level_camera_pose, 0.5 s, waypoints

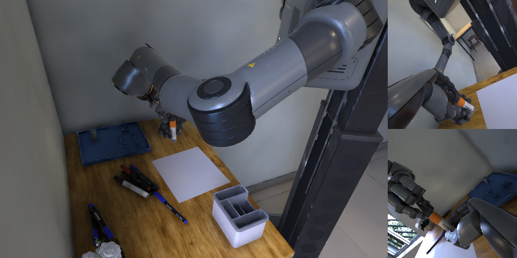R -47 534 770, 16 10 -98, -99 5 -16, 12, tips 16 31 123, 25 60 125, 6 60 124, -14 43 56. L -54 455 749, 7 97 22, -68 21 -70, 14, tips 17 -25 123, 25 -68 125, 6 -44 75, -13 -40 66. Base. Camera 625, 3 56 83, 100 -5 0
R488634443516510402401505484012t500500500i500500500m500500500r500500500 L486614437507597522432521430014t500500500i500500500m500500500r500500500 B500500500

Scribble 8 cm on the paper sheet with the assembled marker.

R488633443516510402401505484000t502516495i500490496m500495498 L486614437507597523461524411007t500493501m500500499
